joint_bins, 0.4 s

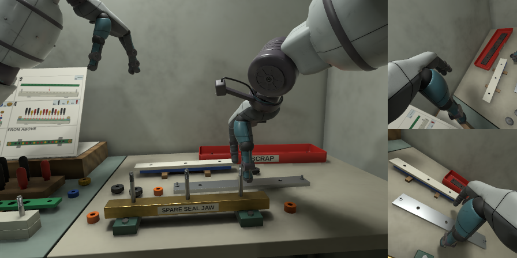R joints 133 34 -117 108 60 -38 57, 741 19 58, -1 5 -100, 81 58 2, 66, tips 21 -4 153, 22 111 154, 9 55 93. L joints 79 45 -7 119 52 -115 28, 676 360 312, 0 0 -100, -100 0 0, 119, tips 21 14 152, 30 -130 154, 6 -130 154. Torso joints 360. Base. Camera 231 -173 242, 83 53 -17, 53 -85 -3

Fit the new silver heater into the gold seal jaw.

126 131 129 129 132 133 126 95 128 138 128 128 120 121 128 128 128 128 128 128 128 128 128 128 255 128 128 128 128 128 128 128 128 128 128 128 128 128
